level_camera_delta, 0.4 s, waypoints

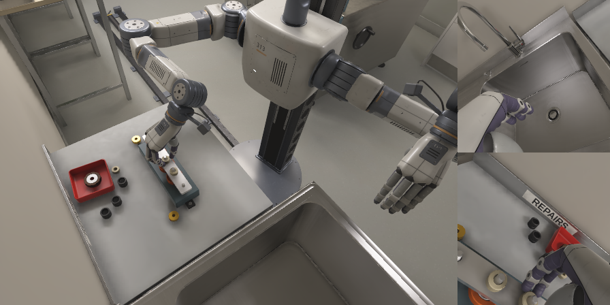R -151 740 503, 0 100 0, -82 0 -58, 20, tips 15 27 124, 25 62 126, 7 64 125, -10 43 56, -22 42 51. L 394 562 330, 0 100 0, 67 0 74, 96, tips 15 12 123, 21 -106 124, 4 -106 125, -13 -107 122, -28 -104 102. Base. Camera 1673, 4 81 58, 100 -5 0

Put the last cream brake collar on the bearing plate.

R490471500500513500516t500494500i499510499m500509500r500496506l501497506 L500500500 B500500500
